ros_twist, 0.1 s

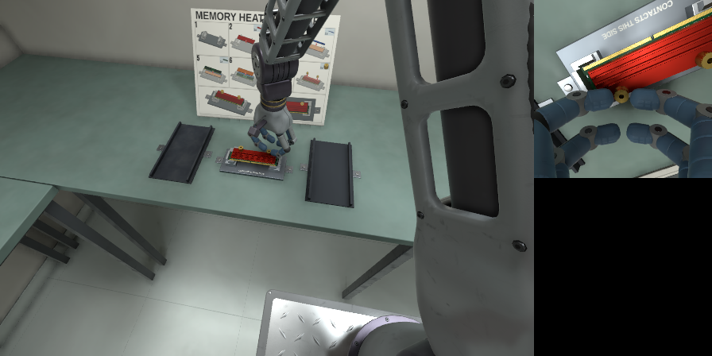R 738 270 38, 0 0 -100, 39 92 0, 14, tips 19 -15 131, 18 14 131, -18 11 130, -18 -11 130. Camera 272 203 546, 58 10 -81, 17 -98 0

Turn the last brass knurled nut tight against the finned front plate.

twist: {linear: {x: 0.005, y: 0.029, z: 0.002}, angular: {x: 0.01, y: -0.03, z: 1.76}}
gripper: {position: 0.016}
thumb: {thumb_x: 0.000, thumb_y: 0.000, thumb_z: 0.000}
index: {index_x: 0.000, index_y: 0.000, index_z: 0.000}
middle: {middle_x: 0.000, middle_y: 0.000, middle_z: 0.000}
ring: {ring_x: 0.000, ring_y: 0.000, ring_z: 0.000}
